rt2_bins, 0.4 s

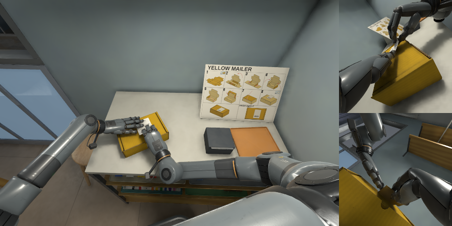R 517 -30 102, 86 10 -49, 48 16 86, 0, tips 17 40 123, 24 54 124, 6 53 124, -13 47 120. L 573 75 35, 5 -21 -98, -22 95 -22, 30, tips 58 -103 74, 33 -144 95, 6 -155 99, -22 -145 96. Base. Head -17 50. Camera 122 -21 694, 61 -19 -77, -29 -96 0

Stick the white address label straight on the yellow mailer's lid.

0 130 129 132 128 128 128 253 128 122 130 128 133 129 128 132 129 128 131 128 128 128 128 128 128 128 184 128 128 128 128 128 128 128 130 130 128 129 128 128 128 128 128 128
